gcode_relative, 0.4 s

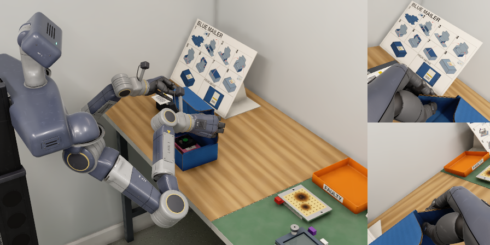R 598 -120 173, 67 57 -48, 65 -76 0, 1, tips 14 43 123, 21 56 126, 4 62 125, -13 68 122, -28 55 109. L 594 107 174, 70 -53 -48, -61 -79 -1, 0, tips 15 -38 123, 21 -51 126, 4 -55 126, -12 -61 121, -27 -50 109. Base. Camera -377 -1495 1221, 45 72 -53, 85 -53 0

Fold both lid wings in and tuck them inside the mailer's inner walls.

T1 G91 G1 X-13.3 Y22.4 Z-7.1 A3.9 B-4.5 C-13.4 S0.0
T1 M100 (thumb) 0.0 -0.2 -0.1
T1 M100 (index) -0.3 -3.4 -1.0
T1 M100 (middle) 0.0 -1.1 0.0
T1 M100 (ring) -0.1 0.9 0.5
T2 G91 G1 X-11.9 Y-22.2 Z-6.7 A-3.8 B-4.8 C12.5 S0.0
T2 M100 (index) -0.9 2.2 -0.9
T2 M100 (middle) 0.4 1.5 -0.6
